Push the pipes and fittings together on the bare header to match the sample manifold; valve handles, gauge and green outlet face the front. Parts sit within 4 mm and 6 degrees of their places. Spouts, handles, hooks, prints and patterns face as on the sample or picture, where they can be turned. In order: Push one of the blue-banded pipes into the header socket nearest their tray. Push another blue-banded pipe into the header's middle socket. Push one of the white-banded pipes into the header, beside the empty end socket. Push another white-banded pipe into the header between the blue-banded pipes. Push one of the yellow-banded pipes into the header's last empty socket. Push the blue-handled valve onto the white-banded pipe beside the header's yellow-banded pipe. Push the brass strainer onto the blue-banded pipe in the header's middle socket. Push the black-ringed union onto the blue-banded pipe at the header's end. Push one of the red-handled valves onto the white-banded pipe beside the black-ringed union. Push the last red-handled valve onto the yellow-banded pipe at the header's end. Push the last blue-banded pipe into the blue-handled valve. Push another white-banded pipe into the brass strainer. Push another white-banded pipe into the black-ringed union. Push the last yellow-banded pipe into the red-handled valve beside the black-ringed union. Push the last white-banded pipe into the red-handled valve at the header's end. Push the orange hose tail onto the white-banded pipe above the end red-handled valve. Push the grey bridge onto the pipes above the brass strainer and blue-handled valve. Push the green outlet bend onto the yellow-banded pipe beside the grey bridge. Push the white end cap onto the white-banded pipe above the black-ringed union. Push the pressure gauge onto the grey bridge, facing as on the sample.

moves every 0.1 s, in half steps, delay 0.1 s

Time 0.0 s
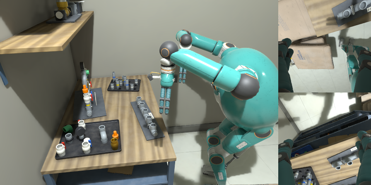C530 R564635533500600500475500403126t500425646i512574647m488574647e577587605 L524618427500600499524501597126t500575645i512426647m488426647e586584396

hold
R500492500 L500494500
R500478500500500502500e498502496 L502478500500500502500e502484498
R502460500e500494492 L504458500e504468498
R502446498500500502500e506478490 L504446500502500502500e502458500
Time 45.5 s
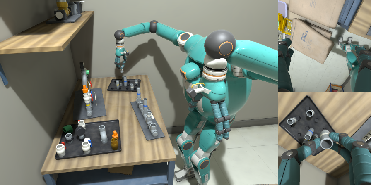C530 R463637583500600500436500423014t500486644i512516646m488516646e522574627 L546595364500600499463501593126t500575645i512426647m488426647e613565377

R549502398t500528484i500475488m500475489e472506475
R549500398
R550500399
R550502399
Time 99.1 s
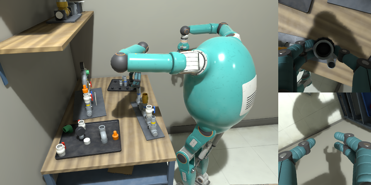C530 R582639619500600500405500532038t500472645i512527647m488527646e656581628 L486640525469594486458500591033t500525644i512473646m488476646e472581469

L550498544e509468572
L531498527t500471487e507484542
L514502511e503496518
hold
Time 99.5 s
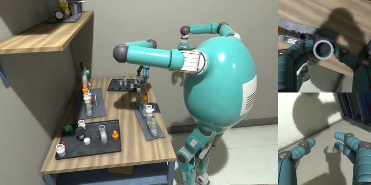C530 R582639619500600500405500532038t500472645i512527647m488527646e656580628 L496640534469594486458500591033t500525644i512473646m488476646e474577481

hold
hold
L496504500
L492510498
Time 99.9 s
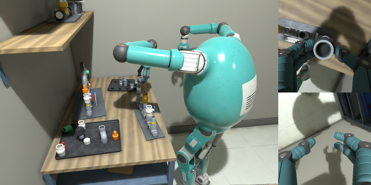C530 R582639619500600500405500532038t500472645i512527647m488527646e656581628 L496641534469594486458500591033t500525644i512473646m488476646e473577480

L488518496
L486522496500500498500
L486520498
L490514500500502498500
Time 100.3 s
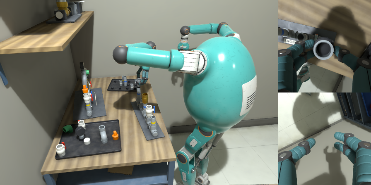C530 R582639619500600500405500532038t500472645i512527647m488527646e656581628 L493644533470594486458501591033t500525644i512473646m488476646e473579478

L496512500
L500512500
L500514498
L500516498
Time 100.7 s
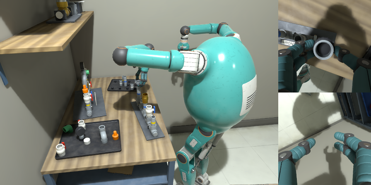C530 R582639619500600500405500532038t500472645i512527647m488527646e656581628 L492648533471595486459501591033t500525644i512473646m488476646e473581478

L500520498
L500524496
L498526496
L498526496
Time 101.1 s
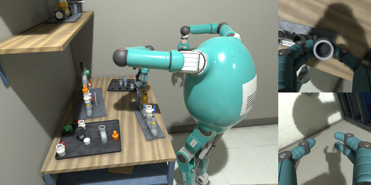C530 R582639618500600500405500532038t500472645i512527647m488527646e656581628 L492651533471595486459501591033t500525644i512473646m488476645e473583478

hold
hold
L500508498t500478492i500521493m500518495
L500504500t500492498i500508499m500506499
L500502500t500501500i500499500m500499500
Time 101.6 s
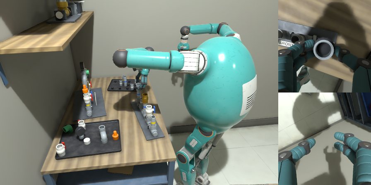C530 R582639618500600500405500532038t500472645i512527647m488527646e656581628 L492652533471595486459501591033t500525644i512473646m488476646e473583478

L500500500t500502500i500498500m500498500
L500500500t500503500i500497500m500497500
L498498500t500503500i500496500m500496500
L498488500t500509500i500492500m500491500
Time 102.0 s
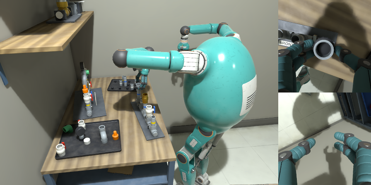C530 R582639619500600500405500532038t500472645i512527647m488527646e656581628 L492651533471595486459501591041t500529645i512470646m488472646e473583478

L494476496i500494500
L479472485500504498500t500506501m500494501
L461474469502508496500
L438484452504510494500
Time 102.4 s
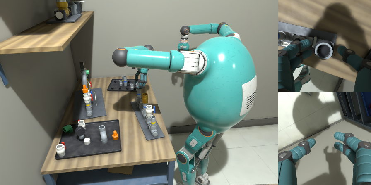C530 R582639619500600500405500532038t500472645i512527647m488527646e656580628 L488646529472595487461501592055t500537645i512464646m488464647e472579471

L422494441504512492500
L412500435504514490500
L410500433504516490500
L412500431504516492500
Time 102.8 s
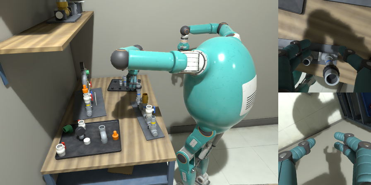C530 R582639618500600500405500532038t500472645i512527647m488527646e656581628 L469645515477597492471501596056t500537646i512464646m488464647e476575448

L412500433504516492500
L410500433504518490500
L410500433504518490500
L410500433502516492500
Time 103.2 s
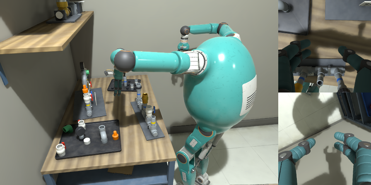C530 R582639619500600500405500532038t500472645i512527647m488527646e656581628 L452645502483598496482501598056t500537646i512464646m488464647e482571434

L410502433502516492500
L410512433502516490500e504498494
L410528433502516490500
L410550435502518492500
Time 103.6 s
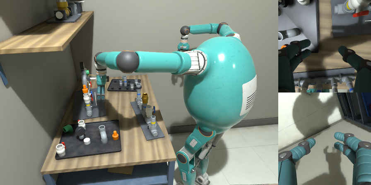C530 R582639619500600500405500532038t500472645i512527647m488527646e656580627 L430648486491600500495500600056t500537646i512464646m488464647e482571432

L412572433500518492500
L416576439500516494500
L426570447500514494500
L447552462498510496500
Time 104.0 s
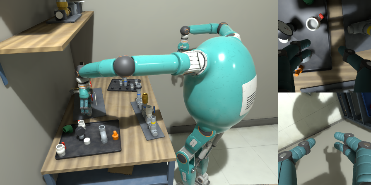C530 R582639618500600500405500532038t500472645i512527647m488527646e656580627 L414662473498600501506500600056t500537646i512464646m488464647e477583441

L469532477498506498500
L486514490
hold
hold
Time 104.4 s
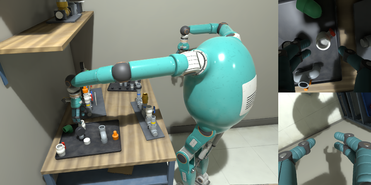C530 R582639619500600500405500532038t500472645i512527647m488527646e656580627 L408668469500600500510500600056t500537646i512464646m488464647e475588445

L500500500
L500502500t500496500i500504500m500504500
L500514498500498500500t500492499i500506500m500506499
L500526496500496500500t500497500i500503500m500503500
L500528498500494500500t500490498i500507499m500508499
